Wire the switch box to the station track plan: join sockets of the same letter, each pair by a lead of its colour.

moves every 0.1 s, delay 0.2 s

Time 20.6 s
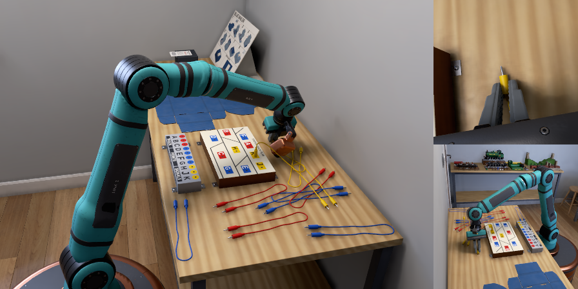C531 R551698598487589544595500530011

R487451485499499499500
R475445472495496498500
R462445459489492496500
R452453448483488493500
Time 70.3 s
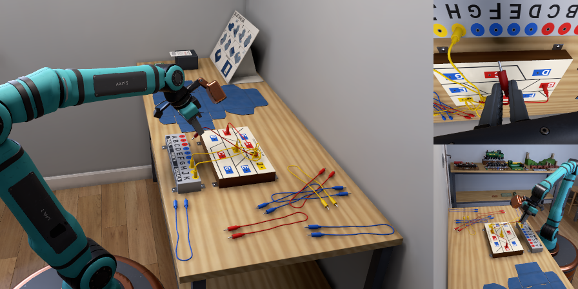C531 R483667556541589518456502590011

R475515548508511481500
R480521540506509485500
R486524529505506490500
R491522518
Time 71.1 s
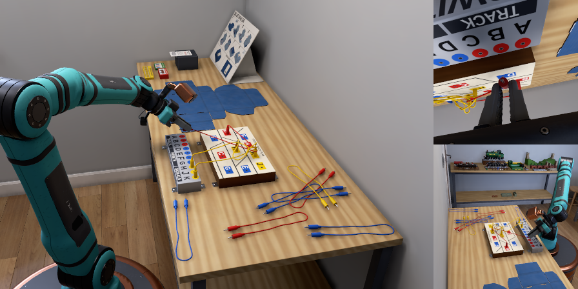C531 R473677581572567515478501598011

hold
R495499501
hold
hold
R500495499
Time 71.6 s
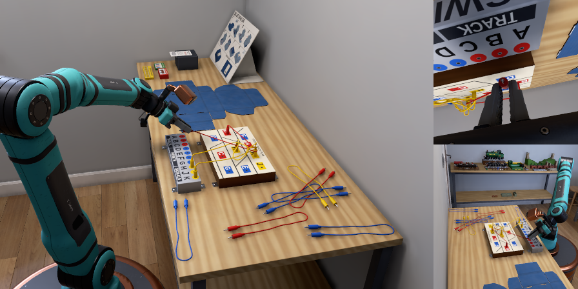C531 R473679582573567516479500598011

R507490495
R518483489
R529475483500499503500
R542468476499500504500
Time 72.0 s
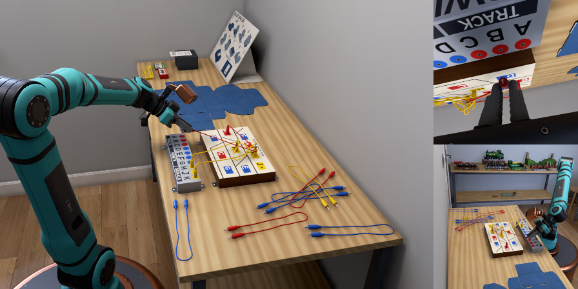C531 R474677581572567516478500598011

R552462470499502505500
R558459467498503506500
R559456466498503506500
R560455466498503507500
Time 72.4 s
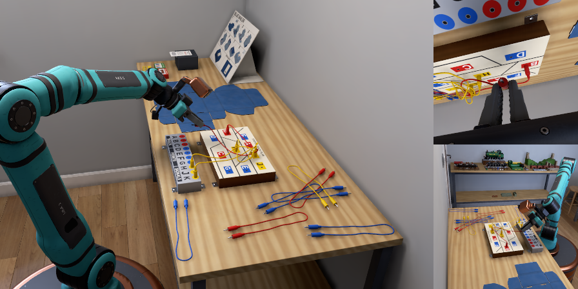C531 R486668574569571516478499598011

R560454467498503507500
R561454468498503508500
R562454471498503507500
R562453473498503507500
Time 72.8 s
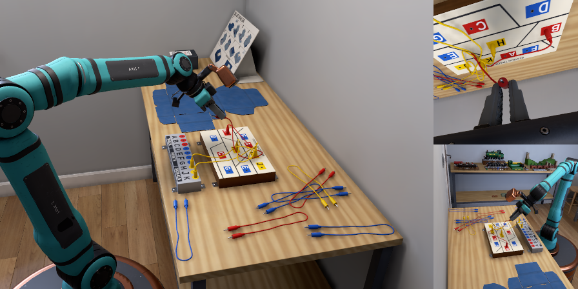C531 R505655564563577513481500598011

R561453477499503505500
R556456481499502504500
R550461486
R541467491
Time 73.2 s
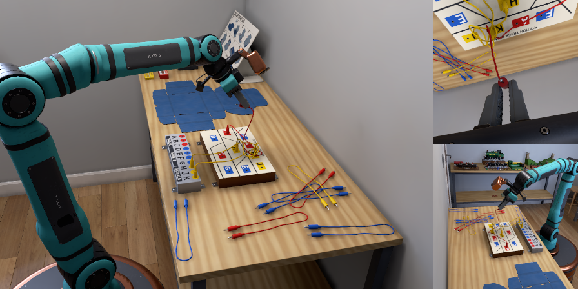C531 R521643557558581510483500599011

R532474495
R521482497
R512489498
hold
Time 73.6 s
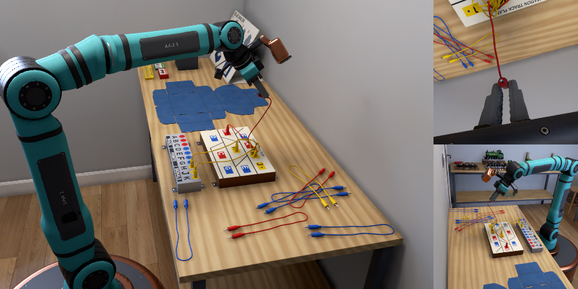C531 R535632553556582509484500599011

R502497500
hold
hold
hold
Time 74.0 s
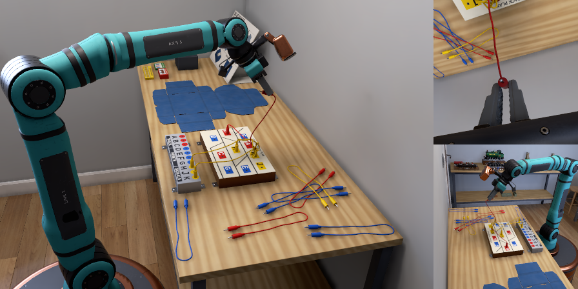C531 R538630553556582509484500599011

hold
R499500494
R499502487
R500505476499500504500
R501508467498500509500
R502512458497501518500
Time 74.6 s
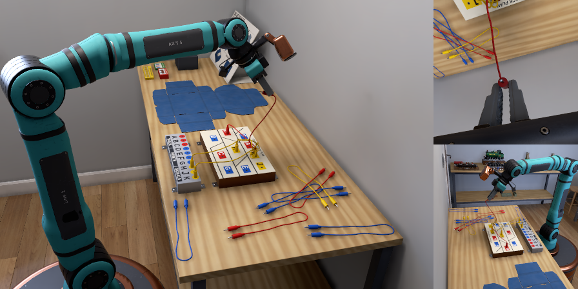C531 R539630552556582509484500599011

R502516454495501526500
R502518453494501532500
R502520453494501536500
R502522454494501537500
